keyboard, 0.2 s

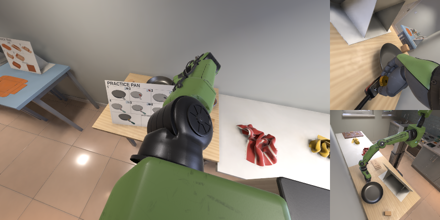R 105 631 661, 6 97 25, -99 8 -9, 30, tips 15 24 125, 24 68 126, 7 70 125, -10 40 66. Base. Head -74 56. Camera 700, 0 83 56, 100 0 0

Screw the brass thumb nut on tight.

> w2 k6 e14 j1 x8 thumb 0 3 0 index 0 -3 0 middle 0 -2 1
